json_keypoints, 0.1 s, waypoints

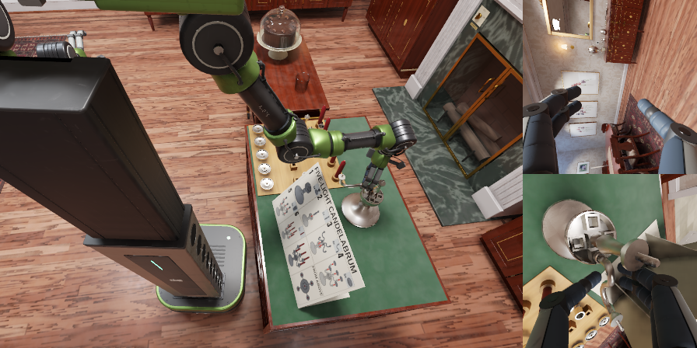R 133 -699 972, -45 23 -87, -83 26 50, 23, tips 0 -20 145, 12 19 147, -12 20 147. L 501 325 1233, 95 24 -18, -17 -4 -98, 80, tips 0 49 146, 12 -48 147, -12 -48 147. Base. Camera -368 -304 1817, 53 -1 -85, 2 -100 2
{"right": {"points": [187.0, -726.1, 1076.1, 151.0, -704.3, 961.8, 115.6, -693.4, 982.9], "thumb": [0.0, -20.4, 145.1], "index": [11.5, 19.0, 146.5], "middle": [-11.5, 19.8, 146.6]}, "left": {"points": [386.8, 295.9, 1254.2, 492.6, 322.9, 1183.7, 510.0, 326.8, 1281.9], "thumb": [0.0, 49.0, 146.0], "index": [11.5, -47.9, 146.9], "middle": [-11.5, -47.9, 146.9]}, "base": [0.0, 0.0, 0.000]}

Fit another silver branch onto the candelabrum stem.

{"right": {"points": [186.3, -726.1, 1076.3, 151.8, -704.6, 961.1, 113.7, -692.9, 983.9], "thumb": [0.0, -21.8, 145.5], "index": [11.5, 20.7, 146.5], "middle": [-11.5, 21.3, 146.3]}, "left": {"points": [387.2, 295.9, 1255.2, 492.1, 323.6, 1183.6, 510.6, 327.1, 1281.7], "thumb": [0.0, 49.2, 146.0], "index": [11.5, -47.9, 146.5], "middle": [-11.5, -47.9, 146.5]}}
